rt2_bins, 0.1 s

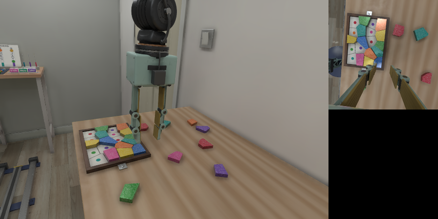R 677 175 78, -1 0 -100, 100 -3 -1, 53. Camera 470 -276 356, 47 81 -37, 88 -48 7

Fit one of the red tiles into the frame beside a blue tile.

0 145 125 128 127 128 130 178
